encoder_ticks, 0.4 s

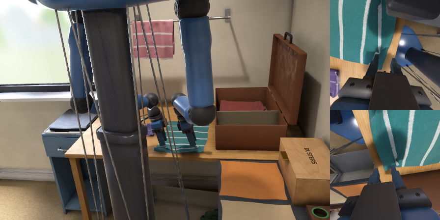R joints -35 -17 103 -14 -91 -67, 289 -133 826, 5 -25 -97, 98 21 0, 35. L joints -44 -19 104 6 -77 -35, 257 14 826, 4 -18 -98, -98 -21 0, 36. Torso joints 798. Base. Camera -895 -507 1516, 85 37 -38, 37 -93 -8
1649,1850,3217,1894,1009,1290,35,1549,1835,3235,2117,1176,1651,36,798,0,0,2048

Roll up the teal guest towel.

1644,1848,3169,1890,1065,1310,35,1552,1832,3189,2117,1230,1643,36,798,0,0,2048
